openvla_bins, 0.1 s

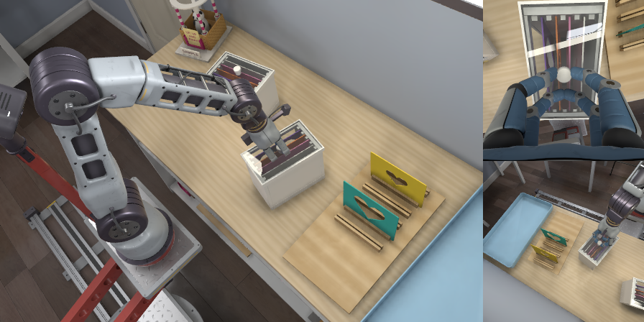R 92 -31 1215, 37 41 83, 48 68 -55, 15, tips 18 -14 146, 18 17 146, -18 6 142, -18 -4 142. Base. Camera 1195, -21 -52 -83

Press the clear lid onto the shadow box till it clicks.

128 129 129 128 128 128 0 128 128 128 128 128 128 128 128 128 128 128 128 128 128 128
